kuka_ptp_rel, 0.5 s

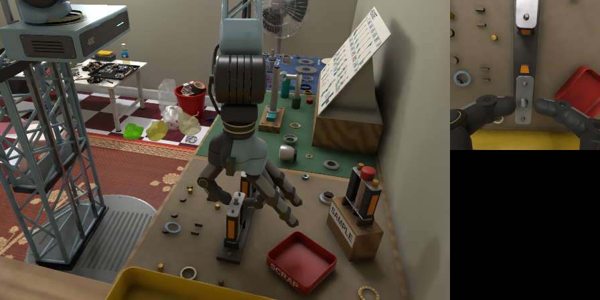R joints -2 66 -51 104 70 49 -77, 596 -370 874, 0 1 -100, 99 -15 0, 24, tips 0 -24 158, 30 122 159, 0 22 160, -30 120 161. Torso joints 620. Base. Camera 634 -916 1359, -10 84 -54, 99 12 0

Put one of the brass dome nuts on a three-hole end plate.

PTP_REL {A1 -5.29, A2 -3.67, A3 -5.33, A4 6.95, A5 0.72, A6 2.14, A7 15.86}
GRIP(18.6)
SET_thumb({thumb_x 0.0, thumb_y 3.3, thumb_z -0.1})
SET_index({index_x 0.0, index_y -2.0, index_z 2.0})
SET_middle({middle_x 0.0, middle_y -3.5, middle_z -1.4})
SET_ring({ring_x 0.0, ring_y -0.6, ring_z 0.4})
